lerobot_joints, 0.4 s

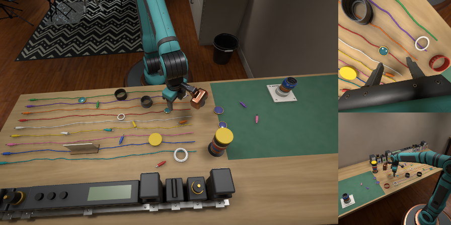R joints -18 -6 121 1 65 -36, 536 152 822, 0 1 -100, -80 60 1, 62. Base. Camera 961 160 1432, -52 -5 -85, -2 100 -5
{"j1.pos": -17.5, "j2.pos": -6.3, "j3.pos": 121.1, "j4.pos": 0.6, "j5.pos": 65.1, "j6.pos": -36.0, "grip.pos": 57, "forward.pos": 0.0, "left.pos": 0.0, "turn_left.pos": 0.0}

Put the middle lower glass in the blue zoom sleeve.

{"j1.pos": -13.2, "j2.pos": -5.6, "j3.pos": 123.5, "j4.pos": -0.1, "j5.pos": 62.1, "j6.pos": -41.4, "grip.pos": 57, "forward.pos": -0.1, "left.pos": -0.1, "turn_left.pos": 0.0}
